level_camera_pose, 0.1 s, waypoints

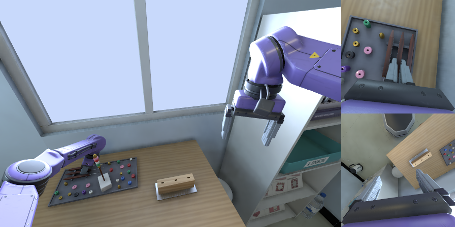R 202 251 301, 0 100 0, -97 0 25, 94. L -478 673 515, -49 87 -12, -23 0 97, 11. Base. Camera 699, 0 51 86, 100 0 0
R550563325500600500403500525094 L381668379451587488477500597011 B500500500

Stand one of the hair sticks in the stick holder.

L381667379451587489476499597000
